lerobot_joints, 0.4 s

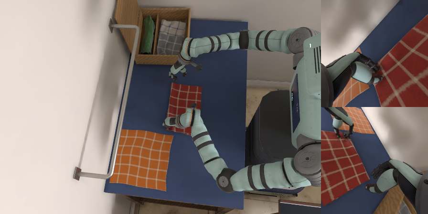R joints 45 34 -17 94 78 -109 46, 558 -199 96, -18 -3 -98, 91 37 -18, 26, tips 12 20 105, 18 59 105, 4 58 105. L joints 60 23 -57 81 48 -87 92, 576 22 14, 0 -4 -100, -100 0 0, 16, tips 13 -25 105, 17 -53 105, 4 -54 105. Torso joints 227. Base. Camera 453 472 1364, 13 -37 -92, -99 -12 -9
{"right_j1.pos": 45.3, "right_j2.pos": 34.1, "right_j3.pos": -17.4, "right_j4.pos": 94.5, "right_j5.pos": 78.2, "right_j6.pos": -108.6, "right_j7.pos": 46.0, "right_grip.pos": 33, "right_thumb_x.pos": 12.5, "right_thumb_y.pos": 19.6, "right_thumb_z.pos": 104.6, "right_index_x.pos": 17.7, "right_index_y.pos": 58.7, "right_index_z.pos": 105.4, "right_middle_x.pos": 3.6, "right_middle_y.pos": 58.4, "right_middle_z.pos": 105.4, "left_j1.pos": 60.3, "left_j2.pos": 22.7, "left_j3.pos": -57.3, "left_j4.pos": 81.3, "left_j5.pos": 47.8, "left_j6.pos": -87.0, "left_j7.pos": 92.4, "left_grip.pos": 19, "left_thumb_x.pos": 13.1, "left_thumb_y.pos": -25.3, "left_thumb_z.pos": 104.9, "left_index_x.pos": 17.4, "left_index_y.pos": -53.4, "left_index_z.pos": 105.4, "left_middle_x.pos": 4.0, "left_middle_y.pos": -53.6, "left_middle_z.pos": 104.9, "t1.pos": 227.0, "forward.pos": 0.0, "left.pos": 0.0, "turn_left.pos": 0.0}

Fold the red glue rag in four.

{"right_j1.pos": 45.3, "right_j2.pos": 34.1, "right_j3.pos": -17.4, "right_j4.pos": 94.4, "right_j5.pos": 78.2, "right_j6.pos": -108.6, "right_j7.pos": 45.9, "right_grip.pos": 33, "right_thumb_x.pos": 12.7, "right_thumb_y.pos": 19.8, "right_thumb_z.pos": 104.7, "right_index_x.pos": 17.7, "right_index_y.pos": 58.7, "right_index_z.pos": 105.4, "right_middle_x.pos": 3.7, "right_middle_y.pos": 58.0, "right_middle_z.pos": 105.4, "left_j1.pos": 60.3, "left_j2.pos": 22.7, "left_j3.pos": -57.3, "left_j4.pos": 81.2, "left_j5.pos": 47.7, "left_j6.pos": -86.9, "left_j7.pos": 92.4, "left_grip.pos": 0, "left_thumb_x.pos": 13.1, "left_thumb_y.pos": -34.3, "left_thumb_z.pos": 105.0, "left_index_x.pos": 17.4, "left_index_y.pos": -44.8, "left_index_z.pos": 105.5, "left_middle_x.pos": 3.2, "left_middle_y.pos": -45.5, "left_middle_z.pos": 105.5, "t1.pos": 227.0, "forward.pos": -0.1, "left.pos": 0.0, "turn_left.pos": 0.0}
